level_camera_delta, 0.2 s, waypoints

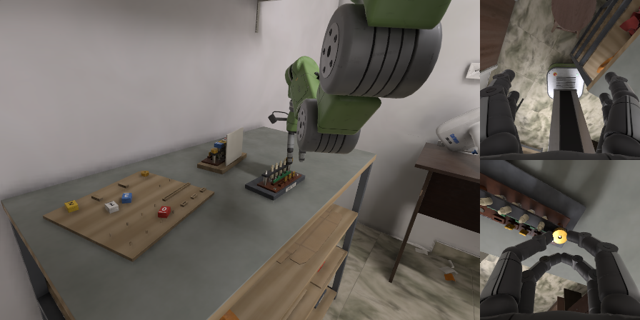R 192 284 750, 6 100 -1, 20 -1 98, 14, tips 18 -15 146, 18 16 146, -18 6 143, -18 -3 143. L -255 166 66, 0 100 0, 16 0 99, 126, tips 18 74 147, 18 -74 147, -18 -74 147, -18 74 147. Base. Camera 357, 2 37 93, 100 -6 0

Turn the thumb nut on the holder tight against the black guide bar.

R500499501500500500486t500506497i500490496m500493497r500507496 L500500500500500500500 B500500500
